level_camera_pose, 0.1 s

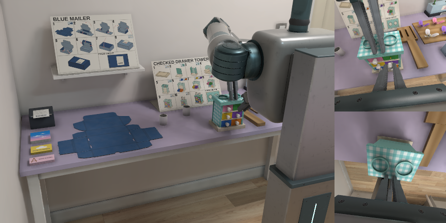R 341 585 1553, 11 93 -35, 95 1 32, 14. L 380 631 1514, -26 70 66, 94 2 34, 16. Base. Camera 762, 1 39 92, 100 -1 0
R585646638511593465595501532014 L595658629474570566594502534016 B500500500

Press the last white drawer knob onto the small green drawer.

R586650638512593464595500532014 L596660633477571567595500532000
